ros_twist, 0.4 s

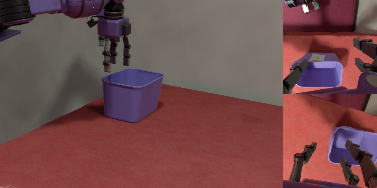R 676 -3 1024, 3 12 -99, 21 97 13, 80. L 576 240 1049, 0 0 -100, 0 100 0, 128. Camera 1033 -1347 1331, -17 94 -28, 98 20 8

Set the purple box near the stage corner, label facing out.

right_twist: {linear: {x: -0.086, y: -0.032, z: 0.078}, angular: {x: 0.00, y: 0.00, z: 0.00}}
right_gripper: {position: 0.080}
left_twist: {linear: {x: 0.000, y: 0.000, z: 0.000}, angular: {x: 0.00, y: 0.00, z: 0.00}}
left_gripper: {position: 0.128}
